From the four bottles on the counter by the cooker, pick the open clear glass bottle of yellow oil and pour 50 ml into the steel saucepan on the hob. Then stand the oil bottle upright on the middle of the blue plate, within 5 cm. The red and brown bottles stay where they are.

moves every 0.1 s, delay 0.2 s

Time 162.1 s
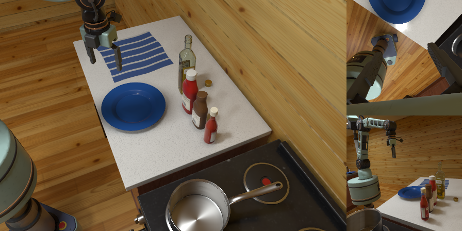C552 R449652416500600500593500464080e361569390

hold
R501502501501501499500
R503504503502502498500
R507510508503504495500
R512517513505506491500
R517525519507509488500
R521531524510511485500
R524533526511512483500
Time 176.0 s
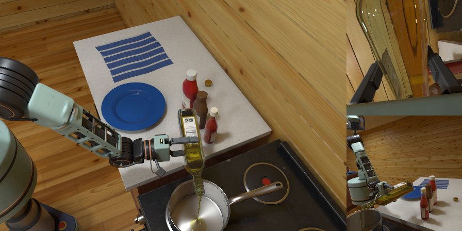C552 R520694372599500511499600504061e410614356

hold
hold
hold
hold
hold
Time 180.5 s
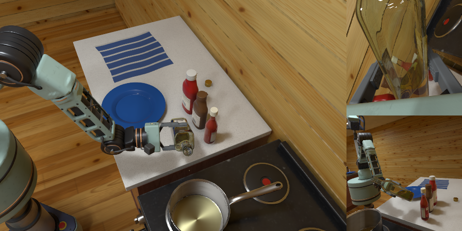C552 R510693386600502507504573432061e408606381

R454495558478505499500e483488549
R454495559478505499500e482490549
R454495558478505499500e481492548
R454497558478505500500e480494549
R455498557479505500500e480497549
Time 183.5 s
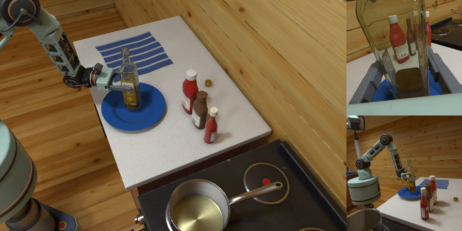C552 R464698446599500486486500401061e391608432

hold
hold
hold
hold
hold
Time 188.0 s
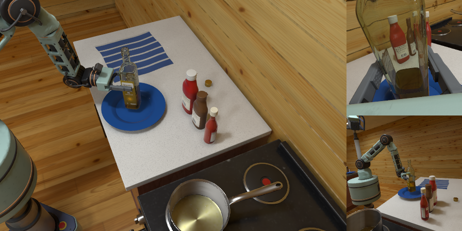C552 R464698446599500486486500401061e391608432

hold
hold
hold
hold
hold
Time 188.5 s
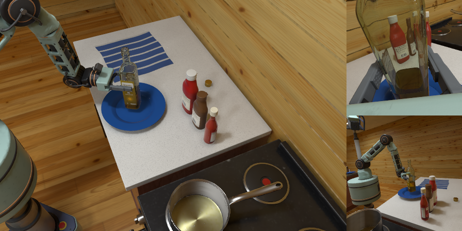C552 R464698446599500486486500401061e391608432

hold
hold
R499502499
R499507499
R499512500
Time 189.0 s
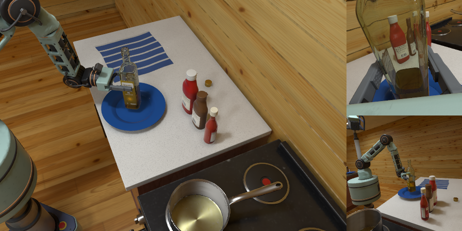C552 R464698446599500486486500401061e391608432

R500515500
R500514500
R500510500
R500505500
hold
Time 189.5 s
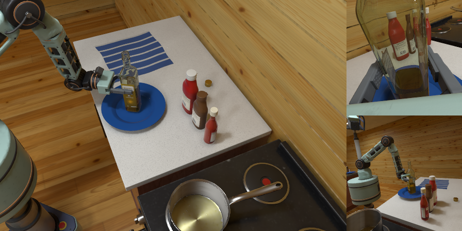C552 R464704446599500486486500401061e393613434

hold
hold
R499501499500500500519
hold
hold
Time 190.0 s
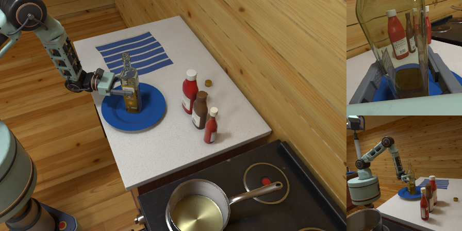C552 R464704446599500486486500401061e393613434

hold
hold
hold
hold
R495499501500500501500
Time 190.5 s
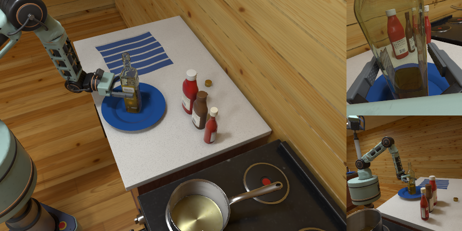C552 R463705446599500486486500401080e393613435

R489498502500500502500
R478496504500500505500
R467494505501500508500
R458489505502500511500e481470491
R452485506502500513500
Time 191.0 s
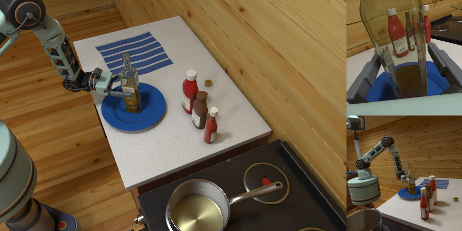C552 R459704446599503486486500401080e390610435

R451479506502500515500
R451476506502500516500
R459477506502500514500
R468482504502500511500
R481489503
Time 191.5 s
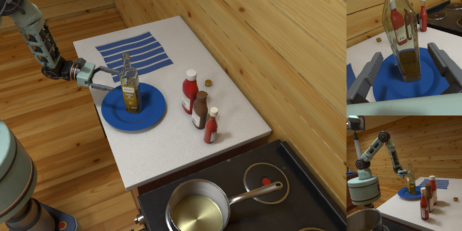C552 R441697449597522486486500401080e379593428

hold
hold
hold
hold
hold
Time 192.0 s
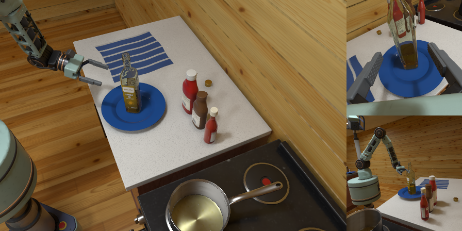C552 R435694450595529487486500401080e374588425

hold
hold
R501500500
hold
hold
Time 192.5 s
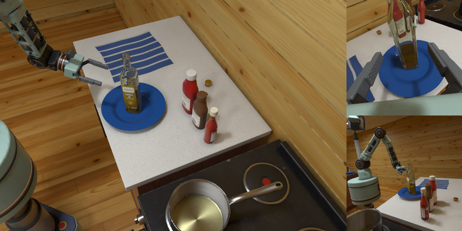C552 R435694450595529487486500401080e374588425

R500500499
hold
hold
hold
hold
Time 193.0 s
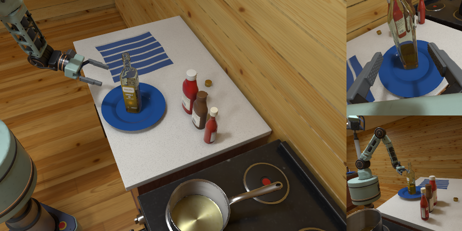C552 R435694450595529487486500401080e375588425

hold
hold
hold
hold
hold
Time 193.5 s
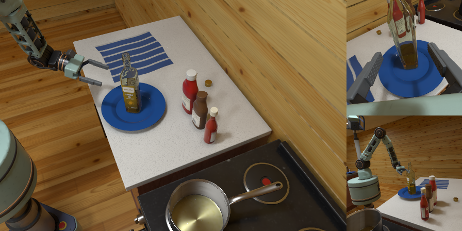C552 R435694450595529487486500401080e375588425

hold
hold
hold
hold
hold
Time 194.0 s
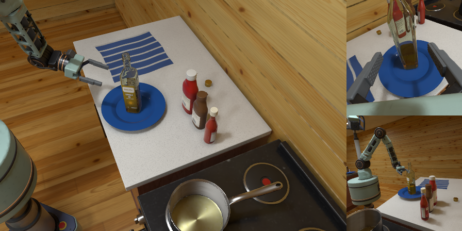C552 R435694450595529487486500401080e375588425

hold
hold
hold
hold
hold
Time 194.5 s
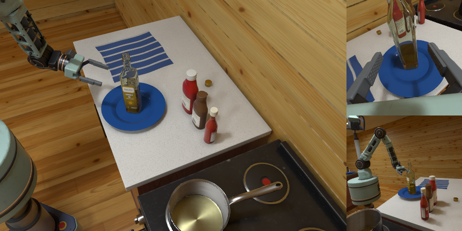C552 R435694450595529487486500401080e375588425

hold
hold
hold
hold
hold
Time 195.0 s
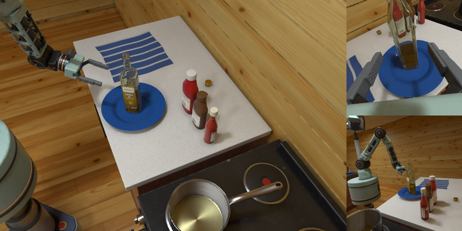C552 R435694450595529487486500401080e375588425

hold
hold
hold
hold
hold
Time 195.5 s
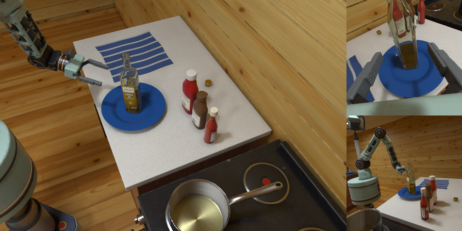C552 R435694450595529487486500401080e375588425

hold
hold
hold
hold
hold
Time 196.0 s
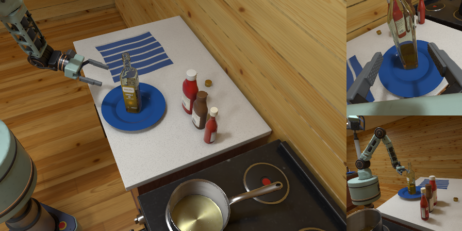C552 R435694450595529487486500401080e375588425

hold
hold
hold
hold
hold
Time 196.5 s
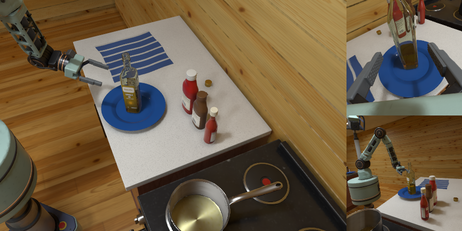C552 R435694450595529487486500401080e375588425

hold
hold
hold
hold
hold
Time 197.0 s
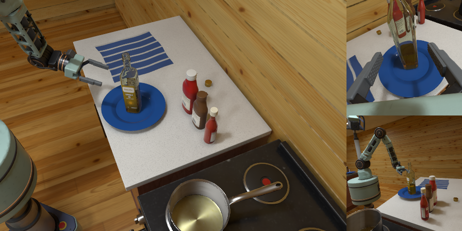C552 R435694450595529487486500401080e375588425

hold
hold
hold
hold
hold
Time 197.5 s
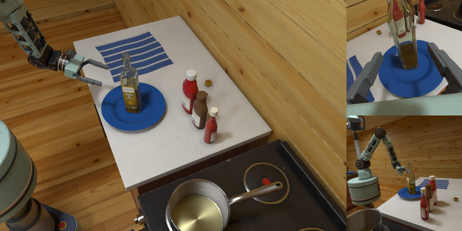C552 R435694450595529487486500401080e375588425

hold
hold
hold
hold
hold
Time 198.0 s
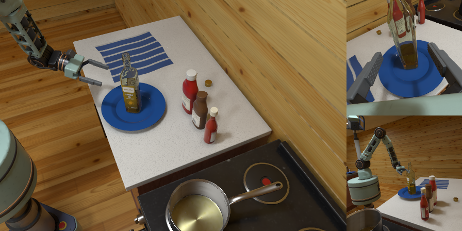C552 R435694450595529487486500401080e375588425

hold
hold
hold
hold
hold
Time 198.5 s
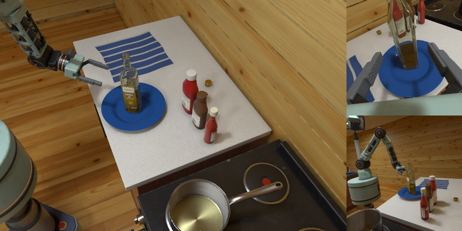C552 R435694450595529487486500401080e375588425

done
